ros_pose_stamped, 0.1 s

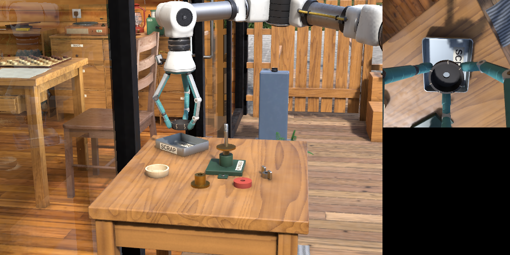R 626 -142 893, 0 0 -100, -87 -49 0, 51, tips 0 -32 198, 28 17 199, -28 16 199. Camera 223 1270 1296, 25 -93 -27, -97 -25 -2
pose: {position: {x: 0.6258, y: -0.1425, z: 0.8929}, orientation: {x: -0.864, y: 0.504, z: 0.003, w: 0.001}}
gripper: {position: 0.0514}
thumb: {thumb_x: 0.0000, thumb_y: -0.0317, thumb_z: 0.1985}
index: {index_x: 0.0277, index_y: 0.0165, index_z: 0.1992}
middle: {middle_x: -0.0279, middle_y: 0.0164, middle_z: 0.1992}

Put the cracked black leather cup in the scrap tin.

pose: {position: {x: 0.6268, y: -0.1436, z: 0.8704}, orientation: {x: -0.858, y: 0.513, z: 0.001, w: -0.002}}
gripper: {position: 0.0368}
thumb: {thumb_x: 0.0000, thumb_y: -0.0224, thumb_z: 0.1965}
index: {index_x: 0.0141, index_y: 0.0086, index_z: 0.1954}
middle: {middle_x: -0.0139, middle_y: 0.0086, middle_z: 0.1958}
